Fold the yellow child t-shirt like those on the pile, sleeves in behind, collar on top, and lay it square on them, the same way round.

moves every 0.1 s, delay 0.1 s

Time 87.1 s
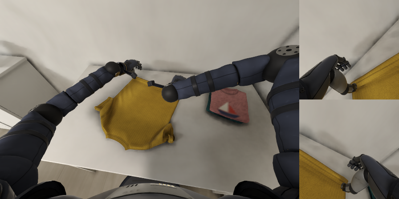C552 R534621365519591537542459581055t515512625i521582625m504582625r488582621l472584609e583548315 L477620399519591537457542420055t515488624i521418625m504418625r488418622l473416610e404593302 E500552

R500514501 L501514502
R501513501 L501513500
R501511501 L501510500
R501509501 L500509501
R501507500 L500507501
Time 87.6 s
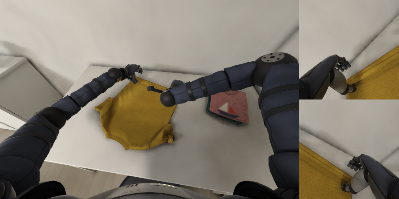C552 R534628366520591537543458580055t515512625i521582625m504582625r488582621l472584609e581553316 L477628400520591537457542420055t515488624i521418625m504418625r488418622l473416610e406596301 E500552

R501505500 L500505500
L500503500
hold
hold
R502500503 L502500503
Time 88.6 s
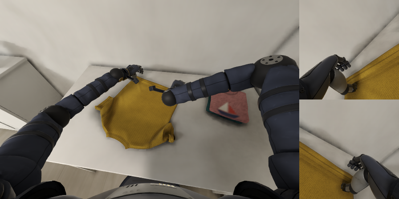C552 R537630369520591537543458580055t515512625i521582625m504582625r488582621l472584609e582553316 L479631403520591537457542420055t515488624i521418625m504418625r488418622l473416610e409595303 E500552

R505500508 L505499508
R505500508 L504500508
R505500508 L505500508
R504500508 L504500508
R504500508 L504499508
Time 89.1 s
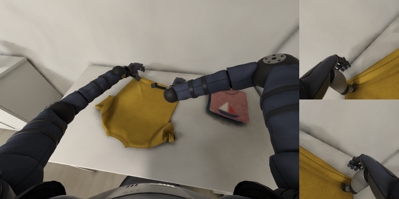C552 R539630374520591537543458580055t515512625i521582625m504582625r488582621l472584609e583553315 L481630408521591537457542420055t515488624i521418625m504418625r488418622l473416610e414594306 E500552

R504500506 L504499507
R502500503
R501500501
hold
hold
hold
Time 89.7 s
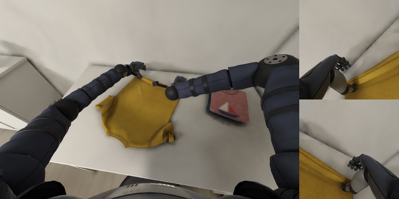C552 R541630377520591537543458580055t515512625i521582625m504582625r488582621l472584609e584553315 L483630410521591537457542420055t515488624i521418625m504418625r488418622l473416610e417592308 E500552

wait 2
R501499503 L501500503
R503499506 L503500506
R504500508e505507499 L504500507
R505500508e505509499 L504500507
R505500508500501500500e503504500 L504500507
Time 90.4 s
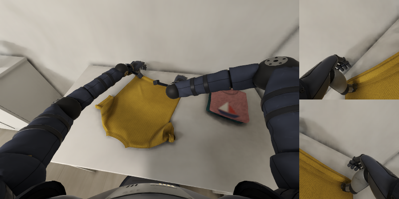C552 R542630379520591537543458580055t515512625i521582625m504582625r488582621l472584609e585554314 L484630413521591537457542420055t515488624i521418625m504418625r488418622l473416610e420591309 E500552

R504499508 L503500508e508494505
R503499507 L503499508501499500500e508493505
R503499506 L503499506e508496504
R502500503 L502500503
R501500501 L501499501500500500500
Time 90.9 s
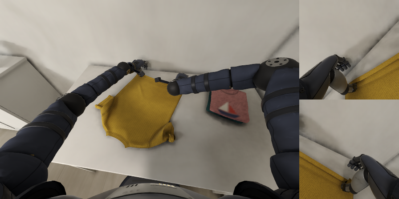C552 R544630383520591537544458580055t515512625i521582625m504582625r488582621l472584609e585555314 L486630416520590538457543420055t515488624i521418625m504418625r488418622l473416610e424589311 E500552

hold
R500500500
Rt500505500i500496500m500496500r500496500l500495500 Lt500494500i500504500m500504500r500504500l500503500
R501501502t500512500i500488500m500488500r500488500l500487500 L501501502t500487500i500512500m500512500r500512500l500510500
R502501504t500512500i500488500m500488500r500488500l500488500 L502501503t500487500i500512500m500512500r500512500l500510500
R503501505t500504500i500498500m500499500r500495500l500496500 L503501504t500497500i500502500m500501500r500505499l500505500
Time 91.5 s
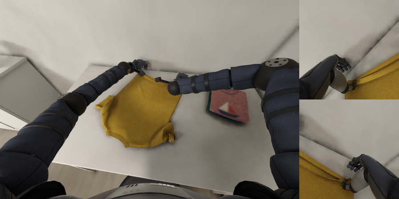C552 R545630384520591537543458580040t515519625i521574625m504574626r488574621l472575609e585555314 L486630417520590538457543420039t515480625i521426625m504426625r488426622l473423610e425588312 E500552

R503501505t500500499i500499500m500498500r500499500l500498500 L502501504t500501500i500501500m500501500r500502499l500499500
R503501504t500505498i500496499m500497499r500495500l500495500 L502501504t500495499i500504500m500502500r500505500l500506500
R502501504t501522494i500487497m500491498 L502501504t502478494i500513497m501508498
R502501505500499499500t500500501i500499500m500498500r500499500l501500500 L502501504t500499500i500501500m500501500r500502500l500504499
R502500505t500502500i500499500m500498500r500497500l500497500 L502501504t501489497i500506498m500504499r500503500l500504500
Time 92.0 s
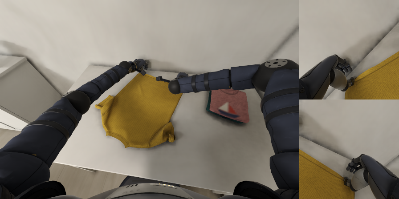C552 R546631387520591537543458580016t516534621i521564624m504567624r488566621l472568609e585556314 L487631420520590538457543420016t516465622i521437624m504432624r488434622l473431610e429587313 E500552

R503500505t499492503i500504502m500501501r500502500l500502500 L503501503t499509502i500496501m500500501r500498500l500498500
R503501505 L502501503i500497501
R502501504 L502501504
R502501504 L503500504
R503501505 L502500504t500501501
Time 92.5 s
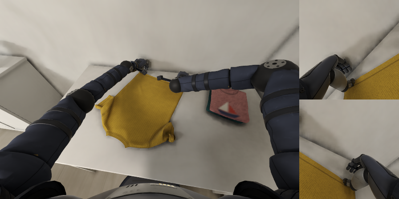C552 R547631389521591537542457580027t515526625i521568626m504567625r488568621l472570609e585556314 L489632422520590537457543420026t515473624i521433625m504432625r488432622l473430609e433586314 E500552

hold
L501500501
R500500500
L500500500
R500500500t500499500i500501500m500501500l500501500 Lt500502500i500498500m500498500r500498500l500498500
R500497500t500496499i500503500m500504500r500503500l500503500 L499496499t500504500i500496500m500496500r500496500l500496500
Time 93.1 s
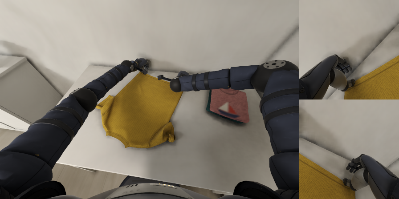C552 R548632390521591537542457580027t515526625i521568626m504567625r488569621l472570609e585557314 L489632423520590538457543420027t515474625i521432625m504432625r488432622l473430609e436585315 E500552

R500493500t501495499l500503500 L498492497i500496500
R500489500t501497500m500502500 L498488496
R500487499 L499485495
R500487499 L499484493
R500487500t500501500e501489499 L499486492
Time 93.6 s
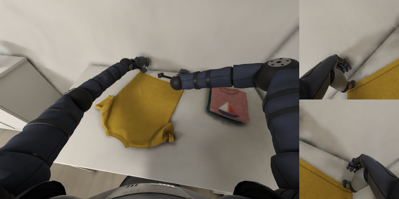C552 R548627390521590537542457580034t515522624i521571626m504571625r488571621l472573609e587555314 L489627421520590538457543420035t514478625i521428625m504428625r488428622l473426609e431585314 E500552

R499488500 L500488491499502501500
R499489500 L501491489497504502500
R501491501498502502500 L503493487496507503500
R503493502496505504500 L503493485495509505500
R504494502494507505500 L504494483494510506500
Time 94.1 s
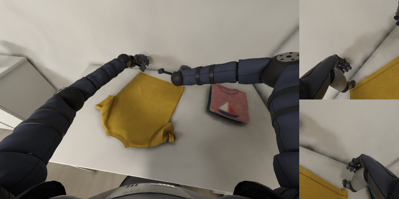C552 R548621390520591536544459580033t516523624i521571626m504571625r488571621l472573609e587550313 L489621415519592533452539422035t514478625i521428625m504428625r488428622l473426609e424583314 E500552

R506494502493508506500 L504495480494510506500e492489502
R508494503493508506500 L505495478494510505500
R510495504494507505500 L506495476494511505500
R512495504494507505500 L507495473494511505500
R513496505494507505500 L508496472495510506500
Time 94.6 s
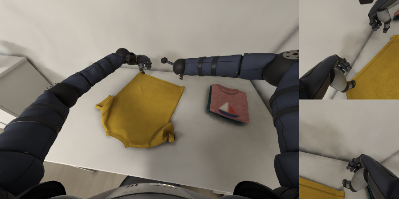C552 R552618392514596522558474577033t516523624i521571626m504571625r488571621l472573609e588549313 L491618403514597520433524429035t514478625i521428625m504428625r488428622l473426609e420578314 E500552

R514496505494507505500 L508497471495509506500
R515497505494507505500 L508497470494509505500
R515498505494506505500e501497499 L509498470494509504500
R515498505495506505500 L509499470495509504500
R514498505496505504500 L509499471495508504500e496494500
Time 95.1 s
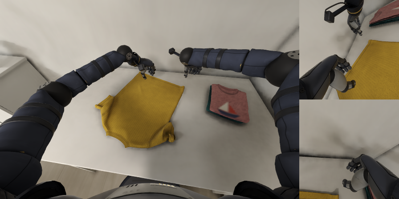C552 R559617394506599509570489570033t516523624i521571626m504571625r488571621l472573609e589548312 L496616387507599508420511441035t514478625i521428625m504428625r488428622l473426609e416576314 E500552

R514499504496505503500 L509499473496507504500
R513499504496505503500 L508499476496506504500
R511500504496504503500 L507500478496505503500
R506500502 L505499486498504502500
hold
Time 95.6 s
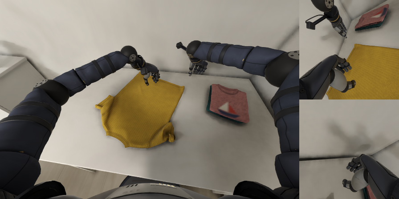C552 R566616396500600501577500564033t516523624i521571626m504571625r488571621l472573609e589549312 L500616372500600500413501452035t514478625i521428625m504428625r488428622l473426609e415575314 E500552

R500499500
L500500500
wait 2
B500500502
B500500511
B500500526
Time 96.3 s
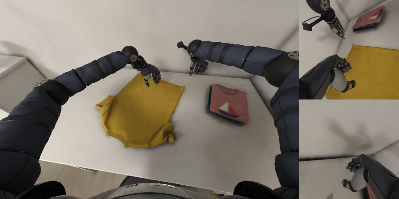C552 R567616396500600500577500564033t516523624i521571626m504571625r488571621l472573609e589549312 L500616371499600500412499453035t514478625i521428625m504428625r488428622l473426609e415574314 E500552

R498500500 L498500500 B500500541
L496500500 B500500554
R497499501 L497500500500499499500 B500500563
B500500568
L500499499500500500500 B500500570
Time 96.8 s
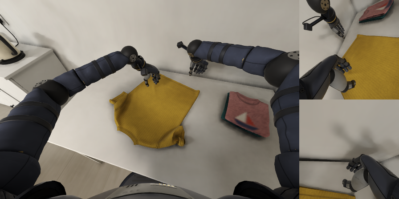C552 R566616396500600500577500564033t516523624i521571626m504571625r488571621l472573609e589549312 L500616371500600500412500452035t514478625i521428625m504428625r488428622l473426609e415575314 E500552

R500500499 B500500569
B500500565
B500500557
B500500546
R502500499 B500500533
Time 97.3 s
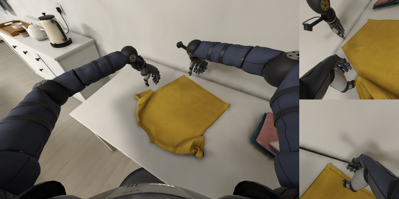C552 R566616396500600500577500564033t516523624i521571626m504571625r488571621l472573609e589550313 L500616371500600500412500452035t514478625i521428625m504428625r488428622l473426609e415575314 E500552

R503500499 L502500500 B500500518
hold
R502500500 L503500500
hold
hold
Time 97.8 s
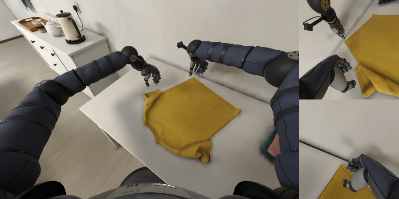C552 R567616396500600500577500564033t516523624i521571626m504571625r488571621l472573609e589550312 L500616371500600500412500452035t514478625i521428625m504428625r488428622l473426609e415575314 E500552

hold
E499500
E483502
E456505
E430509
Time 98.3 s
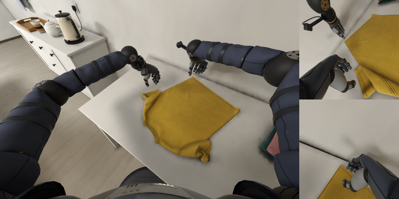C552 R564616397500600500576500565033t516523624i521571626m504571625r488571621l472573609e588550314 L498616371500600500413500451035t514478625i521428625m504428625r488428622l473426609e414575312 E499552

E421510
E434509
hold
hold
hold
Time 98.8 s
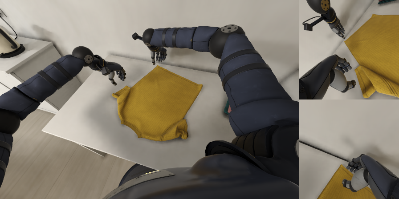C555 R504616411500600500550500587033t516523624i521571626m504571625r488571621l472573609e555549340 L452615364500600500434500424035t514478625i521428625m504428625r488428622l473426609e392574280 E479554

hold
hold
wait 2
R502504505500501500500 L502504500500501500500
R503508510500503500500 L504508500500502500500
R503511512500504500500 L505511500500503500500
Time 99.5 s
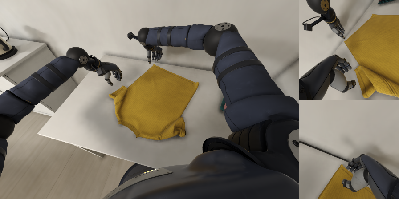C555 R501616412500600500548500588033t516523624i521571626m504571625r488571621l472573609e552549342 L449616363500600500436500424035t514478625i521428625m504428625r488428622l473426609e391574278 E478554

R504511512500504500500 L504512500500503500500
R503512509500504500500 L503512500500503500500
R503511508500504500500 L503512499500503500500
R502512505500503499500 L502513499500503500500
R501512502501502499500 L501513500
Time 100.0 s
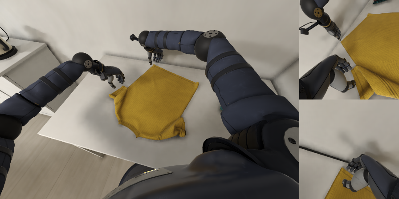C555 R503622418500600500555501584033t516523624i521571626m504571625r488571621l472573609e546555342 L452622363500600500431500427035t514478625i521428625m504428625r488428622l473426609e393578279 E478554

R500513500501501500500 L500512500
R500511500 L500511500
R500510500 L500510500
R500509500 L500509500
R500505500
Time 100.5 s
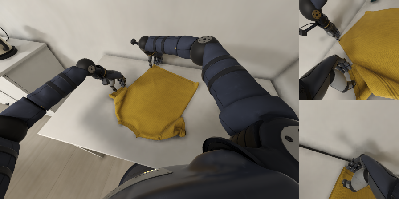C555 R503629418500600500556500583033t516523624i521571626m504571625r488571621l472573609e544559341 L452629363500600500430500428035t514478625i521428625m504428625r488428622l473426609e395581278 E478554

R500501500
L500500499
hold
hold
hold
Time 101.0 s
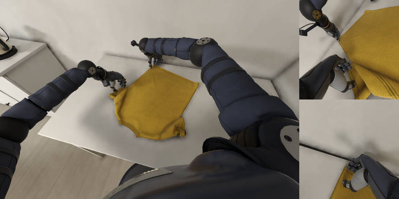C555 R503630418500600500556500583033t516523624i521571626m504571625r488571621l472573609e544560341 L452630363500600500430500428035t514478625i521428625m504428625r488428622l473426609e395582278 E478554

R500501500 L500501500
R500502500 L500503500
R500504499 L500504500
R500504499 L500503500
R500503500 L500503500
R500503500 L500503500
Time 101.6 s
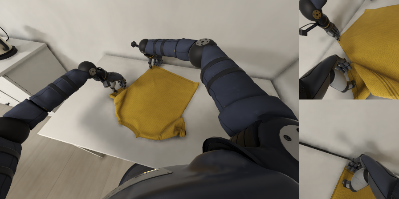C555 R503632418500600500556500583033t516523624i521571626m504571625r488571621l472573609e544560341 L452632363500600500430500428035t514478625i521428625m504428625r488428622l473426609e395582278 E478554

R500503500 L500502500
R500502500 L501502500
R500502500 L501503500
R500504500 L500503500
R500504500 L500504500t501500500
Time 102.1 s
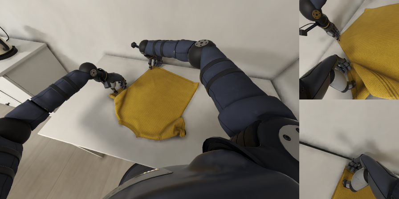C555 R503633418500600501556499583033t515523624i521571626m504571625r488571621l472573609e543561342 L452633363500600500430500428035t514478625i521428625m504428625r488428622l473426609e395583278 E478554

R500500500t499500500 L500500500
Ri500500499
hold
hold
hold
Ri500500501
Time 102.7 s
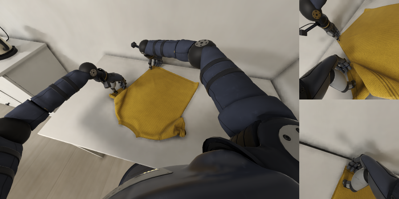C555 R503633418500600500556500583033t515522624i521571625m504571625r488571621l472573609e543561341 L452633363500600500430500428035t515478625i521428625m504428625r488428622l473426609e395583278 E478554

R500501500
L500501500
R500502500m500501500 L500502500t500500499
R500503500 L500502500
Ri500501500
R500503500 L500503500
R500504500
L499503500500500500500t500500501
R500504500499500500500i500501500
Rt501500500 L500503500m500499501
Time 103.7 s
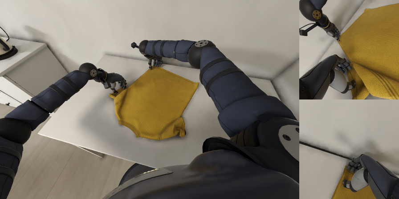C555 R503633419500600501556499583033t515523624i521571625m504571625r488571621l472573609e543562342 L452633363500600500430500428035t515478624i521428625m504428625r488428622l473426609e395583278 E478554

hold
hold
Lt500501500
R499503499t500505500i500496500m500496500r500495500l500495500 Lt500495500i500505500m500505500r500505500l500505500
hold
R498504498i500495500m500495500r500495500l500495500 L501503501t500495500i500505500m500506500r500505500l500505500
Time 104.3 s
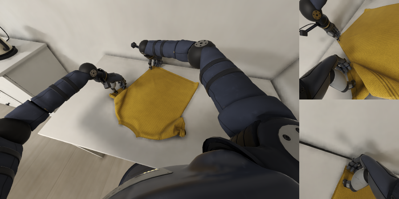C555 R503633418500600500556500583030t515525624i521569625m504569625r488569621l472570609e543562342 L452633363500600501430500428031t515476625i521430625m504431625r488431622l472429609e395583278 E478554

R498504498t500504500i500495500m500496500r500495500l500495500 Lt500495500i500505500m500505500r500505500l500505500
R498504498t500504500i500495500m500496500r500495500l500495500 L501503501t500495500i500505500m500505500r500505500l500505500
R498504497t500504500i500495500m500496500r500495500l500495500 L501503502t500495500i500505500m500505500r500505500l500505500
R498504497t500504500i500495500m500496500r500495500l500495500 Lt500495500i500505500m500505500r500505500l500506500
R498504498t500504500i500495500m500496500r500495500l500495500 L500504501t500495500i500505500m500505500r500505500l500506500
